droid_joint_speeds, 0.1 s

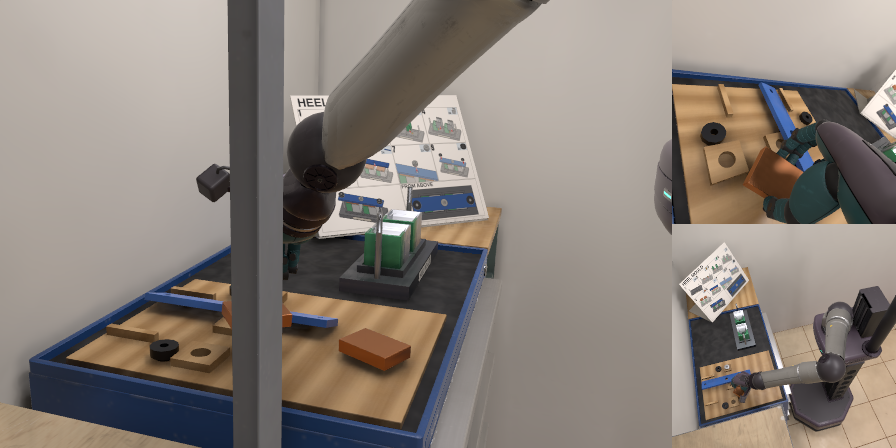R joints -60 71 -49 98 26 14 64, 577 112 69, 9 2 -100, 70 -71 5, 43, tips 15 17 124, 23 75 125, 6 75 126, -10 40 59, -21 40 54. Torso joints 930. Base. Camera 253 762 357, 32 -91 -25, -94 -34 3

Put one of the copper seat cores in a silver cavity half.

[0.57, -0.76, 0.25, 0.47, -0.44, -0.49, -0.74, 0.70, 0.000, 0.000, 0.000, 0.000, 0.000, 0.000, 0.000, 0.000, 0.000, 0.000, 0.000, 0.000, -0.003, 0.010, -0.014, -0.001, 0.000, 0.000, 0.00]
